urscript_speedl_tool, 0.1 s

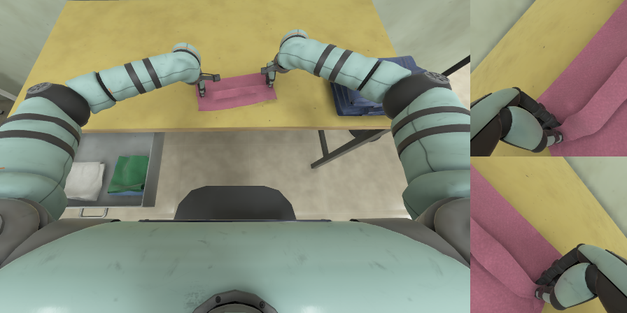R 137 505 477, 2 99 -16, -14 16 98, 0, tips 12 33 104, 18 42 105, 3 41 105. L -128 507 434, 3 99 -16, 14 -16 -98, 0, tips 13 -32 104, 18 -43 105, 4 -42 105. Base. Head 0 63. Camera 1323, 0 95 32, 100 0 0

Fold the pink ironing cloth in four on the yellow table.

speedl(in_tool([-0.001, -0.019, -0.004, 0.12, 0.03, -0.01]), a=5) # right
rq_move(173) # right
set_thumb([0.003, -0.043, 0.005]) # right
set_index([-0.005, 0.044, -0.001]) # right
set_middle([0.004, 0.031, -0.002]) # right
speedl(in_tool([-0.002, 0.021, -0.002, -0.13, -0.02, 0.00]), a=5) # left
rq_move(175) # left
set_thumb([-0.001, 0.044, -0.001]) # left
set_index([-0.005, -0.045, -0.005]) # left
set_middle([-0.001, -0.035, -0.003]) # left
set_base([0.000, 0.000, 0.00])
set_head([0.00, 0.00])
